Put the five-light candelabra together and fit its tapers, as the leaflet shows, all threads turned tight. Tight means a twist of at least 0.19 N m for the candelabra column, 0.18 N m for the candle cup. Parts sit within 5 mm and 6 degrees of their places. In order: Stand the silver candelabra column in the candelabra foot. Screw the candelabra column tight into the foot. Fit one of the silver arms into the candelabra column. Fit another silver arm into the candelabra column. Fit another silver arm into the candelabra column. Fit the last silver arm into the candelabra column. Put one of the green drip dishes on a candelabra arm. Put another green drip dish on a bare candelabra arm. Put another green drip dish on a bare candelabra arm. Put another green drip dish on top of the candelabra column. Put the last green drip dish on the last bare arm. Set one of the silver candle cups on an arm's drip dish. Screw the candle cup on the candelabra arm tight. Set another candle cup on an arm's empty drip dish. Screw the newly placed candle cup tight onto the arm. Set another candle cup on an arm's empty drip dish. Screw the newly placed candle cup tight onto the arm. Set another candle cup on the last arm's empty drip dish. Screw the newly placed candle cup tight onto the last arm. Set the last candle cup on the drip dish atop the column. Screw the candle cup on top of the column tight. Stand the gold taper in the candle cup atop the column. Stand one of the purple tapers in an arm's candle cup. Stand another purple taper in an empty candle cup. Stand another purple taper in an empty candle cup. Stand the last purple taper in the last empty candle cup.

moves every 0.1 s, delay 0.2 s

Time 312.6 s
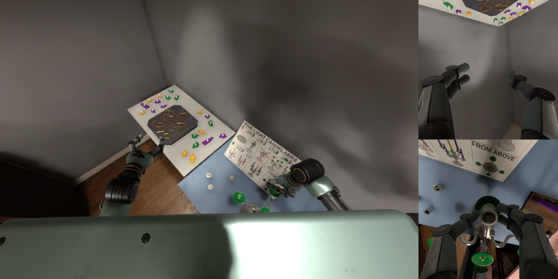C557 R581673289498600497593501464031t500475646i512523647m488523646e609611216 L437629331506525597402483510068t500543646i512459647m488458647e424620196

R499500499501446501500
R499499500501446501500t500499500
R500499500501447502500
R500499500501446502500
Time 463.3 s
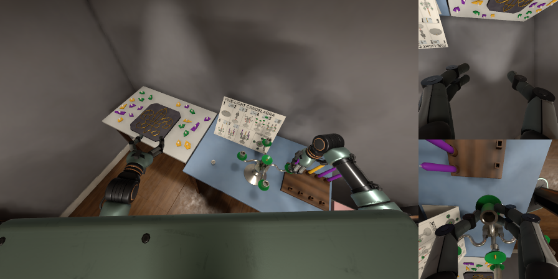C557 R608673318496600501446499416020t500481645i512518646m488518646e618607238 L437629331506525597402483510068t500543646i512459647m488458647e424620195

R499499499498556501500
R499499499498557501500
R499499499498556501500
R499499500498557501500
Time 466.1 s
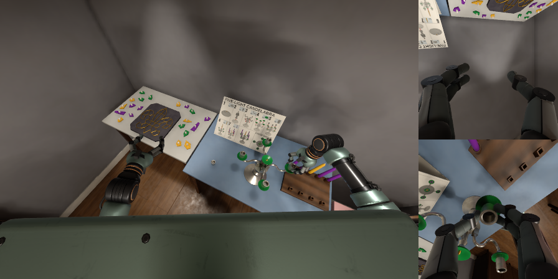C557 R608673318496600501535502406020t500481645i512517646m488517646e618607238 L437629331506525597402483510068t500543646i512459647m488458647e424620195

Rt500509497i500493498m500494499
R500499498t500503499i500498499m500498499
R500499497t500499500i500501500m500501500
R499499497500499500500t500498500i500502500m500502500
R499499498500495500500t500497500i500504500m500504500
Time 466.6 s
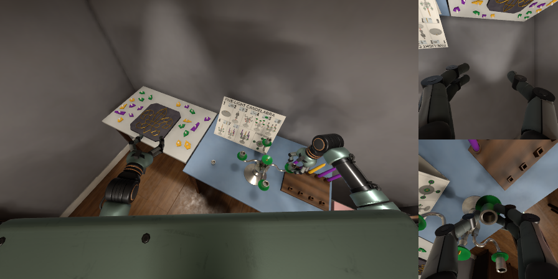C557 R608673318496600501535502406021t500480645i512517646m488518646e618607239 L437629331506525597402483510068t500543646i512459647m488458647e424620195

R500499499501477500500i500504500m500504500
R500499499502458500500t500498500
R499499499502448499500
R499499499502447499500t500500499
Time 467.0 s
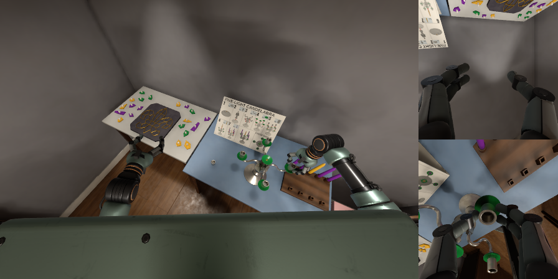C557 R608673318496600501555503417028t500476645i512521646m488521646e618607238 L437629331506525597402483510068t500543646i512459647m488458647e424620195

R499498499502447499500i500501500
R499498499502446499500t500499500i500502500m500501500
R499499499502445499500m500502500
R499499499502447500500
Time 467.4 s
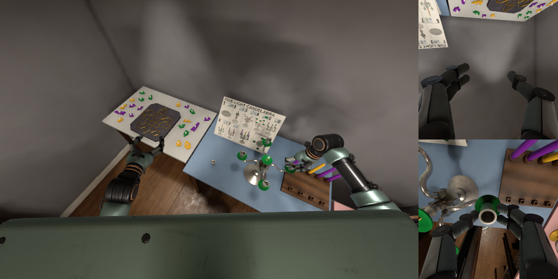C557 R608673317497600501598503479030t500476645i512522646m488522646e618607238 L437629331506525597402483510068t500543646i512459647m488458647e424620195

R499499499502446500500m500501501
R500499499502445499500
R500499500502445499500
R499499500502446500500
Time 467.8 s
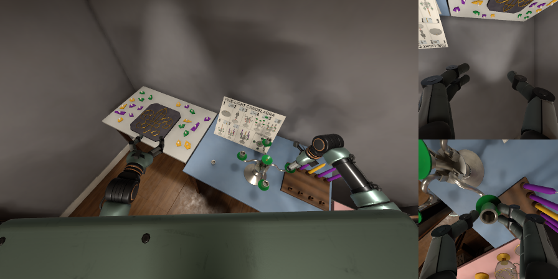C557 R608673317496600501584503554032t500475645i512524646m488524646e618607238 L437629331506525597402483510068t500543646i512459647m488458647e424620195

R499499499502447500500
R499499499502447499500
R499499499502446499500
R499499499502446500500
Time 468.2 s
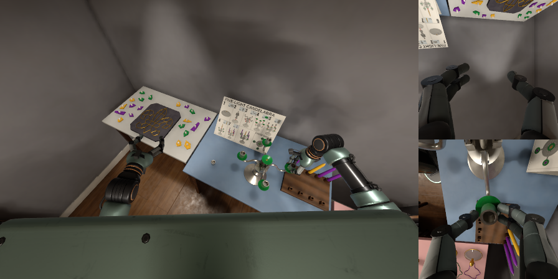C557 R608673317496600501522500598032t500475645i512524646m488524647e618607238 L437629331506525597402483510068t500543646i512459647m488458647e424620195

R500499499502446500500
R500499499502446499500
R500499499503446499500
R499499499502447499500
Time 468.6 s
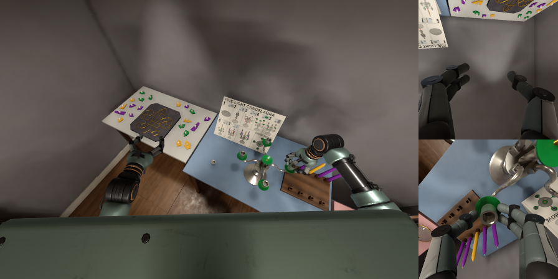C557 R608673318496600501446497584032t500475645i512524646m488524647e618607238 L437629331506525597402483510068t500543646i512459647m488458647e424620195

R499498499502446499500
R499498500502446500500
R500499499502445500500
R500499499502446499500
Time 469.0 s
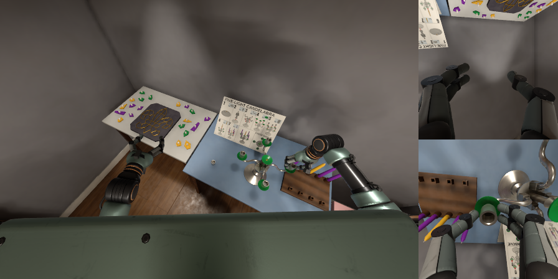C557 R608673317496600501402496522032t500475645i512524646m488524647e618607238 L437629331506525597402483510068t500543646i512459647m488458647e424620195

R499499499502445499500
R499499499502445499500
R499499499502446499500
R499499499502447500500
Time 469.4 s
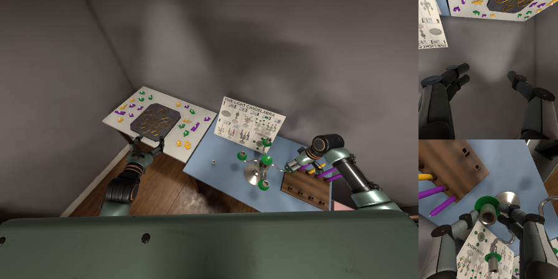C557 R608673318496600501416497446032t500475645i512524646m488524647e618607238 L437629331506525597402483510068t500543646i512459647m488458647e424620195

R499499500502447500500
R500499500502450499500
R499499499502468499500
R499499498501487500500
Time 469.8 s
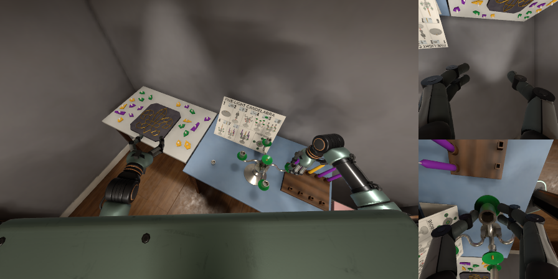C557 R608673318496600501485500401032t500475645i512524646m488524647e618607239 L437629331506525597402483510068t500543646i512459647m488458647e424620195

hold
R500499499500500500500
hold
R499499500t500503501i500497501m500495500
Rt500504501i500496501m500494500
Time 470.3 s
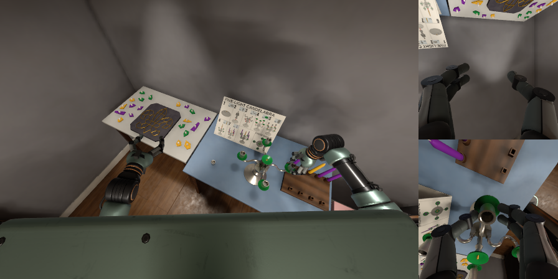C557 R608673317496600501497501400032t500474645i512524646m488524647e618606238 L437629331506525597402483510068t500543646i512459647m488458647e424620195

R499499500t500505500i500495500m500494500
R499499500500501500500t500501500i500494500m500496500
R499499499500502500500t500504499i500498499m500498499
R500499499500507500500t500507497i500496498m500496498
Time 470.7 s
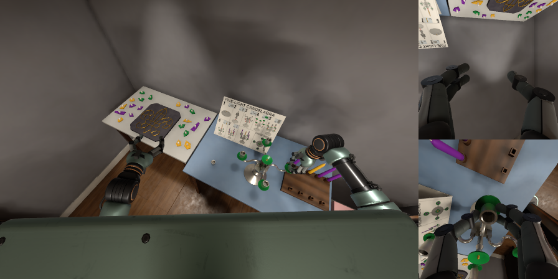C557 R608673318496600501496501400024t500478646i512519647m488519647e618607239 L437629331506525597402483510068t500543646i512459647m488458647e424620195

R500499499500514500500t500510497i500495498m500494498
R499499499499531500500m500494498
R499499499498547501500t500509497i500494498m500493498
R499499499498555501500t500509497m500492498
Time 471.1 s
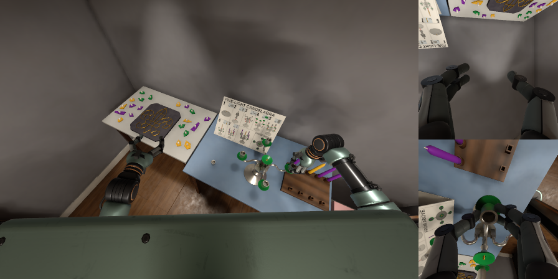C557 R608673318496600501473500404022t500480645i512518646m488518646e618607238 L437629331506525597402483510068t500543646i512459647m488458647e424620195

R500499499498557501500i500493498
R499499499498556500500t500510497i500492498m500491497
R499499499498556500500t500512496m500490497
R499499500498557501500i500491497
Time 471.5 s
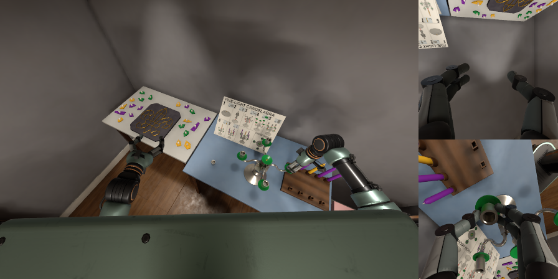C557 R608673318496600501417497444021t500480645i512518646m488518647e618607238 L437629331506525597402483510068t500543646i512459647m488458647e424620196

R499499500498557501500
R499499500498557501500
R499499499498557501500
R499499499498557501500
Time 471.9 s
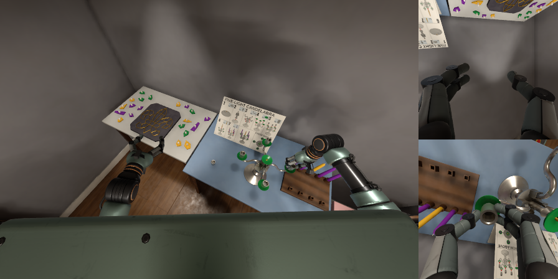C557 R608673318496600501403496523021t500480645i512518646m488517646e617607239 L437629331506525597402483510068t500543646i512459647m488458647e424620196

R498499499498557501500
R498499499498556501500
R499499499498557501500
R499499500498557500500
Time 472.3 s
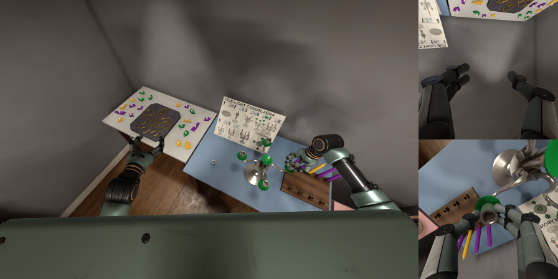C557 R608673318496600501451497587021t500480645i512518646m488517647e618607238 L437629331506525597402483510068t500543646i512459647m488458647e424620196

R499499500498557500500
R499499500498558501500
R499499499498556501500
R499499499498558501500
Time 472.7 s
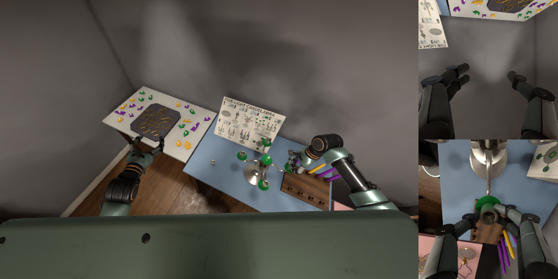C557 R608673318497600501540500592021t500480645i512518646m488517647e617607239 L437629331506525597402483510068t500543646i512459647m488458647e424620195

R499499499498557501500
R500499499498556500500
R500499499498556500500
R500499499498558501500
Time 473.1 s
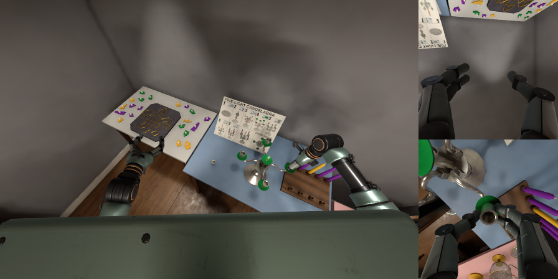C557 R608673318496600501590503543021t500480645i512518646m488517647e617607239 L437629331506525597402483510068t500543646i512459647m488458647e424620195

R500499499498557501500
R500499499498557501500
R500499499498557500500
R500499499498557500500
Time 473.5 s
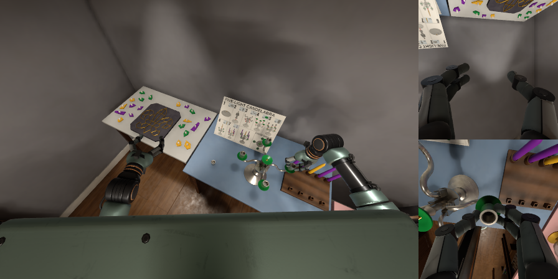C557 R608673318496600501592504462021t500479645i512518646m488517646e617607239 L437629331506525597402483510068t500543646i512459647m488458647e424620195

R499499499498552501500i500493498m500492497
R500499498499534501500
hold
hold
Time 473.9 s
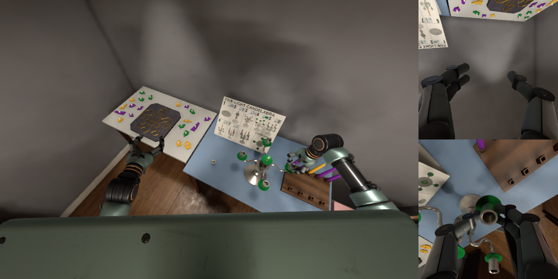C557 R608674318496600501537503407021t500479645i512518646m488517646e617607239 L437629331506525597402483510068t500543646i512459647m488458647e424620195

R499499499500500500500
hold
Rt500509497i500495498m500494498
R500499498t500503499i500498499m500498499
Rt500499500i500501500m500501500
R500499498500499499500t500498500i500502500m500502500
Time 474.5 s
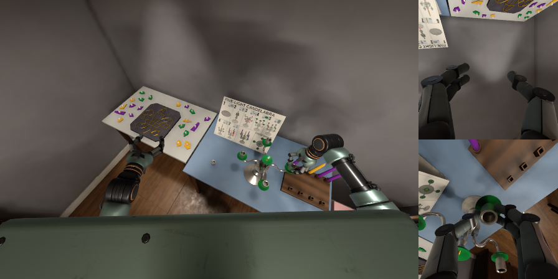C557 R608674318496600501535502406021t500479645i512518646m488517646e617607239 L437629331506525597402483510068t500543646i512459647m488458647e424620195

R500499498500495499500t500497500i500504500m500503500
R499499499501477500500t500497500i500504500m500504500
R499499499502459500500t500497500
R500499499502449499500t500499500i500502500m500504500
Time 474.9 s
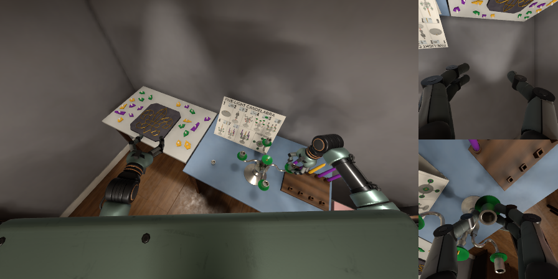C557 R608673318496600501538502408026t500476646i512520646m488519646e617607238 L437629331506525597402483510068t500543646i512459647m488458647e424620195

R499499499502447499500i500502500
R499499500502446499500
R499499500502446500500
R499499499502446500500
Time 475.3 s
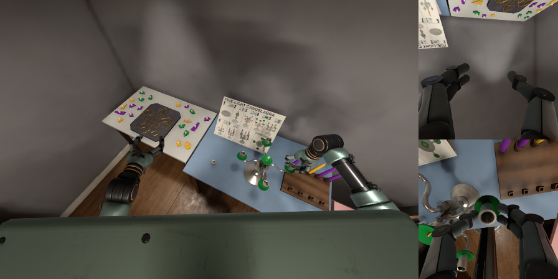C557 R608674318496600501587503452032t500474646i512523646m488523646e617607238 L437629331506525597402483510068t500543646i512459647m488458647e424620195

R500498499502446499500
R500499499502447499500
R499499499502446499500
R499499499502446500500
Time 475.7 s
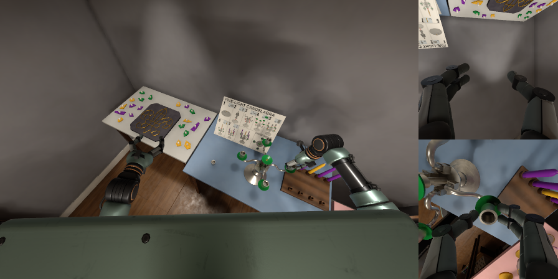C557 R608673318497600501593503536033t500474646i512524646m488524646e617607238 L437629331506525597402483510068t500543646i512459647m488458647e424620195

R499499499502447500500
R500499499502446499500
R499499499502446499500
R499499499502447499500
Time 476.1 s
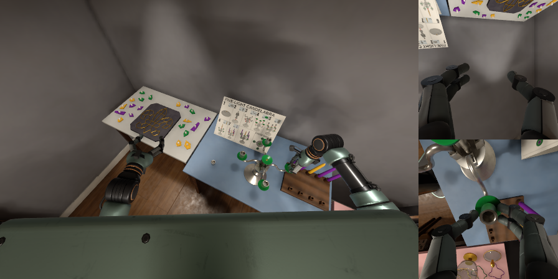C557 R608673318496600501549501587033t500474646i512524646m488524646e617607238 L437629331506525597402483510068t500543646i512459647m488458647e424620195

R499499499502445500500
R500499499502446500500
R500499499502446499500
R499499499502447499500
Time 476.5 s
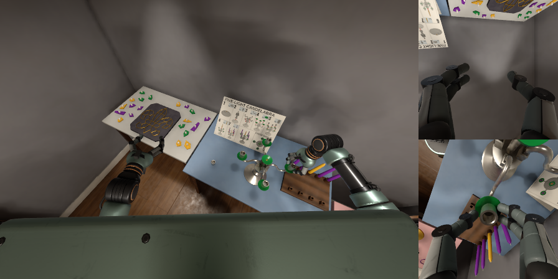C557 R608674318496600501473498596033t500474646i512524646m488524646e617607238 L437629331506525597402483510068t500543646i512459647m488458647e424620195

R499499499502447500500
R499498500502447500500
R500499500502446499500
R499499499503446499500
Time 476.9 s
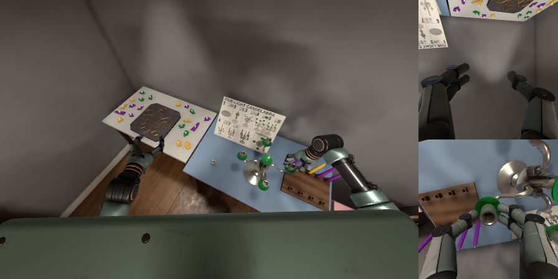C557 R608674318496600501413496550033t500474646i512524646m488524646e617607238 L437629331506525597402483510068t500543646i512459647m488458647e424620195

R499499499502445499500
R499499499502445499500
R499499499502446500500
R500499499502446500500
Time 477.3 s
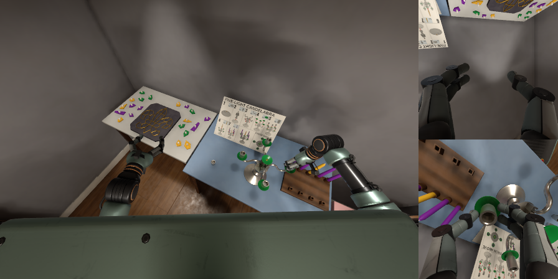C557 R608674318496600501404497474033t500474646i512524646m488524646e618607238 L437629331506525597402483510068t500543646i512459647m488458647e424620195

R500499499502446499500
R499499499503445499500
R499499499502450499500
R499499499501469500500
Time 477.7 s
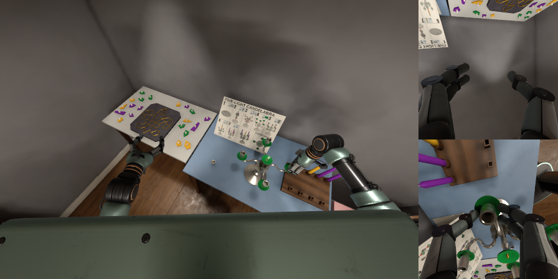C557 R608674318496600501451499413033t500474646i512524646m488524646e617607238 L437629331506525597402483510068t500543646i512459647m488458647e424620195

R499499500501487500500
hold
hold
Rt500505500i500497500m500496500
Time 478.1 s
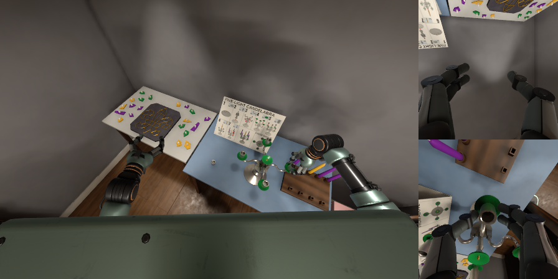C557 R608674318496600501496501400033t500474646i512524646m488524646e617607238 L437629331506525597402483510068t500543646i512459647m488458647e424620195

R500499499500501500500t500506500i500496500m500495500
Rt500506500i500496500
R499499499500502500500t500501499i500496500m500495500
R499499499499507500500t500500499i500496500
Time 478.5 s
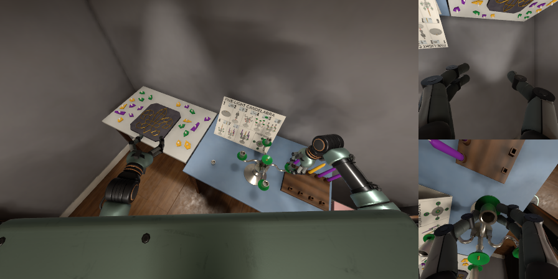C557 R608674318496600501496501400026t500478646i512521646m488521646e618607238 L437629331506525597402483510068t500543646i512459647m488458647e424620195

R499499499499514500500t500506498i500498499m500497499
R500499499499531500500t500511497i500496498m500496498
R499499499499547500500t500513496i500494498m500494497
R499499499498556501500i500493498m500493497
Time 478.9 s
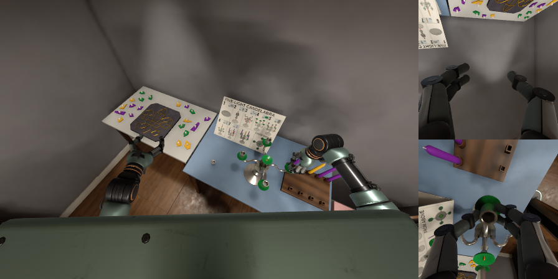C557 R608674318496600501481500402022t500479645i512519646m488518646e617607239 L437629331506525597402483510068t500543646i512459647m488458647e424620195

R499499499498557501500t500509497m500493498
R499499499498556501500t500510497i500492498m500492498
R499499499498557501500t500508497i500494498m500494498
R499499499498557501500
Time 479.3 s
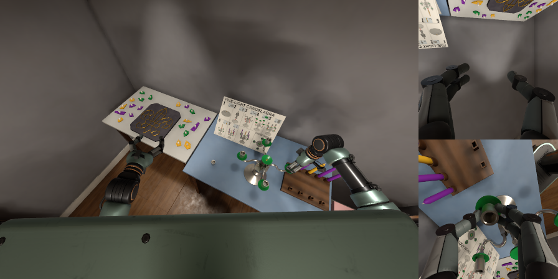C557 R608674318496600501416497445020t500481645i512519646m488518646e617607238 L437629331506525597402483510068t500543646i512459647m488458647e424620196

R499499500498557500500
R499499500498558500500
R499499500498558501500t500510497i500493498m500492498
R499499499498557501500t500511496i500492497
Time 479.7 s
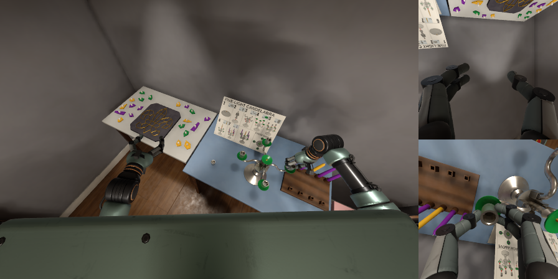C557 R608674318497600501403496524020t500481645i512519646m488518646e617607238 L437629331506525597402483510068t500543646i512459647m488458647e424620196

R499499499498556501500t500512496m500491497
R498499500498556501500
R499499500498556501500
R499498499498557501500
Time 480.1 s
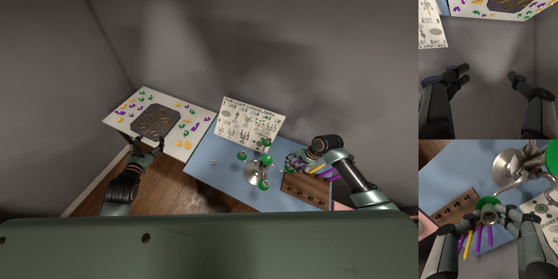C557 R608674318496600501452497588020t500481645i512518646m488518646e617607238 L437629331506525597402483510068t500543646i512459647m488458647e424620195

R499499499498557500500
R499499499498558500500t500508497i500494498m500494498
R500499499498558501500t500509497m500493498
R500499499498558501500t500510497i500492498m500492498
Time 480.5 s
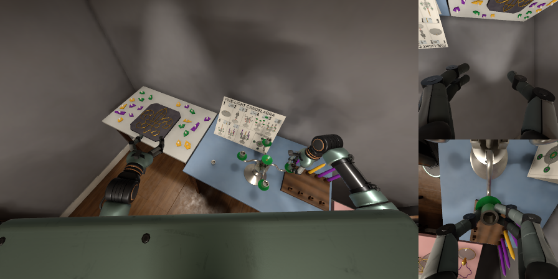C557 R608674318497600501531500595020t500482645i512519646m488518646e617607238 L437629331506525597402483510068t500543646i512459647m488458647e424620195

R500499499498556500500t500512496i500491497m500491497
R500499499498556500500
R500499499498557501500t500508497i500495498m500495498
R500499499498558501500t500509497i500494498m500494498
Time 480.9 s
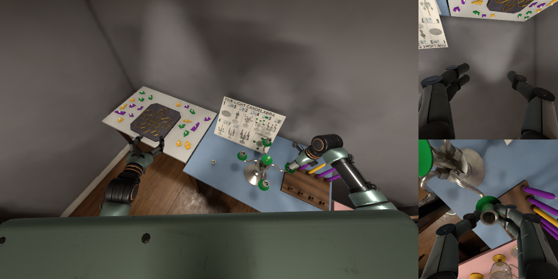C557 R608674318497600501595503532020t500481645i512518646m488518646e617608238 L437629331506525597402483510068t500543646i512459647m488458647e424620195

R501499498498557500500t500510497i500493498m500493498
R500499498498557500500t500509497i500494498m500494498
R500499498498557500500t500511496i500493498m500493498
R500499498498557501500t500512495m500492497
